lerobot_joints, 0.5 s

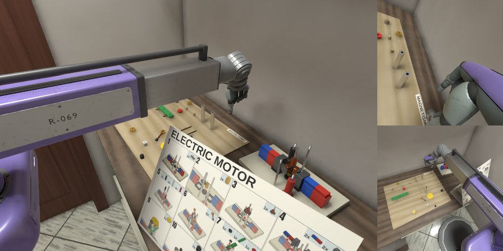R joints -4 87 192 26 -59 -47, 792 139 156, 1 0 -100, 73 69 1, 21, tips 15 18 122, 16 72 123, 6 36 87, -9 31 78, -18 32 70. Torso joints 696. Base. Camera 282 -422 584, 41 72 -57, 86 -51 -3
{"j1.pos": -4.3, "j2.pos": 86.6, "j3.pos": 191.9, "j4.pos": 26.4, "j5.pos": -58.7, "j6.pos": -47.4, "grip.pos": 23, "thumb_x.pos": 15.2, "thumb_y.pos": 18.2, "thumb_z.pos": 122.3, "index_x.pos": 15.7, "index_y.pos": 72.5, "index_z.pos": 123.1, "middle_x.pos": 5.8, "middle_y.pos": 36.1, "middle_z.pos": 86.9, "ring_x.pos": -8.5, "ring_y.pos": 31.3, "ring_z.pos": 78.1, "little_x.pos": -18.0, "little_y.pos": 32.0, "little_z.pos": 70.0, "t1.pos": 695.8, "forward.pos": 0.0, "left.pos": 0.0, "turn_left.pos": 0.0}

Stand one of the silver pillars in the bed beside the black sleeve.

{"j1.pos": -11.8, "j2.pos": 84.2, "j3.pos": 180.2, "j4.pos": 22.2, "j5.pos": -53.2, "j6.pos": -38.9, "grip.pos": 16, "thumb_x.pos": 15.3, "thumb_y.pos": 23.2, "thumb_z.pos": 121.9, "index_x.pos": 15.7, "index_y.pos": 68.9, "index_z.pos": 123.1, "middle_x.pos": 6.8, "middle_y.pos": 36.1, "middle_z.pos": 86.9, "ring_x.pos": -9.5, "ring_y.pos": 31.3, "ring_z.pos": 78.1, "little_x.pos": -17.5, "little_y.pos": 32.5, "little_z.pos": 70.3, "t1.pos": 695.8, "forward.pos": 0.0, "left.pos": -0.1, "turn_left.pos": 0.0}
